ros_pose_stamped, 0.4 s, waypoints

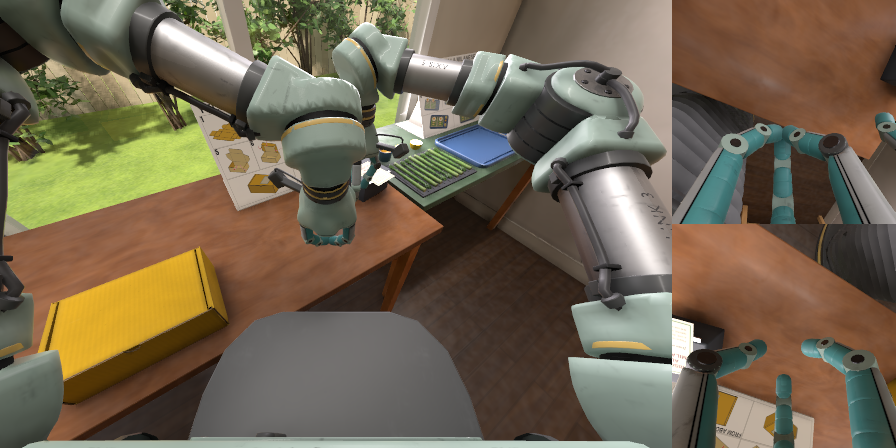R 527 -41 903, 0 0 -100, -49 87 0, 42, tips 0 -29 146, 26 15 147, -25 14 147. L 385 12 895, 26 0 -97, 97 0 26, 0, tips 0 6 146, 7 -6 147, -6 -6 147. Base. Head 0 46. Camera 108 -1 1219, 69 0 -72, 0 -100 0
right_pose: {position: {x: 0.5267, y: -0.0406, z: 0.9025}, orientation: {x: 0.255, y: -0.967, z: -0.002, w: 0.001}}
right_gripper: {position: 0.0424}
right_thumb: {thumb_x: 0.0000, thumb_y: -0.0290, thumb_z: 0.1464}
right_index: {index_x: 0.0255, index_y: 0.0146, index_z: 0.1468}
right_middle: {middle_x: -0.0254, middle_y: 0.0143, middle_z: 0.1470}
left_pose: {position: {x: 0.3851, y: 0.0122, z: 0.8946}, orientation: {x: 0.702, y: 0.700, z: 0.092, w: 0.092}}
left_gripper: {position: 0.0000}
left_thumb: {thumb_x: 0.0000, thumb_y: 0.0057, thumb_z: 0.1461}
left_index: {index_x: 0.0068, index_y: -0.0055, index_z: 0.1469}
left_middle: {middle_x: -0.0063, middle_y: -0.0057, middle_z: 0.1471}
base: {forward: 0.0000, left: 0.0000, turn_left: 0.000}
head: {pan: 0.001, tilt: 0.803}

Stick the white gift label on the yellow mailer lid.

right_pose: {position: {x: 0.5259, y: -0.0409, z: 0.9029}, orientation: {x: 0.255, y: -0.967, z: -0.001, w: 0.001}}
right_gripper: {position: 0.0428}
right_thumb: {thumb_x: 0.0000, thumb_y: -0.0294, thumb_z: 0.1470}
right_index: {index_x: 0.0255, index_y: 0.0144, index_z: 0.1469}
right_middle: {middle_x: -0.0253, middle_y: 0.0142, middle_z: 0.1471}
left_pose: {position: {x: 0.3844, y: 0.0118, z: 0.8950}, orientation: {x: 0.702, y: 0.700, z: 0.092, w: 0.093}}
left_thumb: {thumb_x: 0.0000, thumb_y: 0.0027, thumb_z: 0.1446}
left_index: {index_x: 0.0028, index_y: -0.0033, index_z: 0.1445}
left_middle: {middle_x: -0.0019, middle_y: -0.0035, middle_z: 0.1451}
base: {forward: 0.0187, left: -0.0436, turn_left: -0.150}
